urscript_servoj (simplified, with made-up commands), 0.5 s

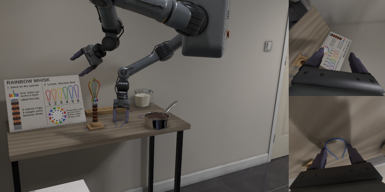R joints 51 24 -80 55 -59 1 7, 490 -127 18, -10 41 -91, -97 -24 0, 65. L joints 112 33 -124 120 -60 -49 74, 579 182 384, 82 8 -57, 58 -15 80, 80. Torso joints 568. Base. Camera -174 1382 617, 31 -91 -26, -94 -33 2
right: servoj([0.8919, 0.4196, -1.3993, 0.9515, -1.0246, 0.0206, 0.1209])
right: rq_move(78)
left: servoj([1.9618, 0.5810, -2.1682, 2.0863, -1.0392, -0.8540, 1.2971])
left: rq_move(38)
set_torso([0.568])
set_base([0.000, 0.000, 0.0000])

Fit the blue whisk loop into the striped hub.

right: servoj([0.9802, 0.4921, -1.3734, 1.1934, -1.1616, -0.0875, 0.2154])
right: rq_move(101)
left: servoj([1.9624, 0.5819, -2.1688, 2.0859, -1.0378, -0.8543, 1.2948])
set_base([0.000, 0.000, 0.0001])
